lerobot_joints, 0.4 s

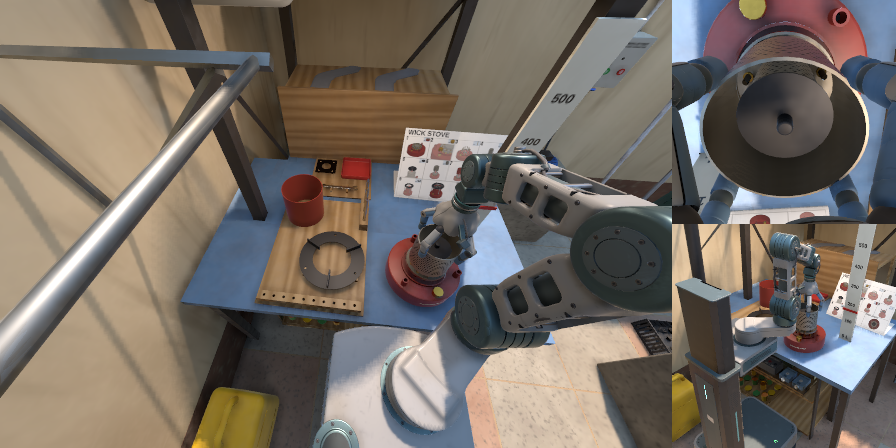R joints 44 -52 -13 134 0 59 -32, 417 -85 224, 0 0 -100, 78 63 0, 119, tips 0 -68 158, 68 0 158, 0 70 157, -69 0 158. Torso joints 589. Base. Head 7 53. Camera 14 172 793, 60 7 -79, 12 -99 0
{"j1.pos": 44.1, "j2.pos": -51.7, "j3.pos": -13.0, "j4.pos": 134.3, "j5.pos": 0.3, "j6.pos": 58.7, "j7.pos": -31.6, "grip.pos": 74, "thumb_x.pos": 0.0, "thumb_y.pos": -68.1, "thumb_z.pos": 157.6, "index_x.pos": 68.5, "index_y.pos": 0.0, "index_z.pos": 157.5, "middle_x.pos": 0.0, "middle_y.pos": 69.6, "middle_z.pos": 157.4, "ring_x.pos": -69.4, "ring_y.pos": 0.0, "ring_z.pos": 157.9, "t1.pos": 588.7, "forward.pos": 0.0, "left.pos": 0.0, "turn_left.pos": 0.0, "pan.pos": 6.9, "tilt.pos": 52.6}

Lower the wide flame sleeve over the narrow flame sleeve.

{"j1.pos": 44.1, "j2.pos": -51.6, "j3.pos": -12.7, "j4.pos": 135.0, "j5.pos": 0.3, "j6.pos": 57.6, "j7.pos": -31.6, "grip.pos": 65, "thumb_x.pos": 0.0, "thumb_y.pos": -54.5, "thumb_z.pos": 157.6, "index_x.pos": 47.0, "index_y.pos": 0.0, "index_z.pos": 157.2, "middle_x.pos": 0.0, "middle_y.pos": 47.8, "middle_z.pos": 157.2, "ring_x.pos": -49.9, "ring_y.pos": 0.0, "ring_z.pos": 157.8, "t1.pos": 588.8, "forward.pos": 0.0, "left.pos": 0.0, "turn_left.pos": 0.0, "pan.pos": 7.0, "tilt.pos": 52.6}
